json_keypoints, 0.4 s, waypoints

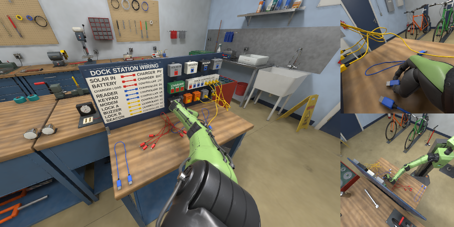R 293 -793 14, 6 -72 -69, -100 1 -10, 1, tips 14 35 122, 22 59 124, 7 44 65, -10 42 58. Base. Head -60 36. Camera 94 -76 546, 41 -70 -58, -86 -50 0
{"arm": {"points": [285.5, -706.3, 96.4, 303.7, -792.9, 14.7, 282.6, -792.8, 12.6], "thumb": [13.9, 35.4, 122.4], "index": [22.3, 59.1, 124.4], "middle": [6.6, 44.1, 65.1], "ring": [-10.0, 41.7, 58.1]}, "base": [0.0, 0.0, 0.000], "head": [-1.044, 0.620]}

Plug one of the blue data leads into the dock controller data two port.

{"arm": {"points": [280.5, -701.6, 139.0, 294.0, -795.4, 64.8, 274.0, -795.2, 63.5], "thumb": [17.3, 57.1, 114.1], "index": [20.2, 36.5, 113.7], "middle": [6.6, 45.2, 62.7], "ring": [-10.0, 42.6, 56.4]}}
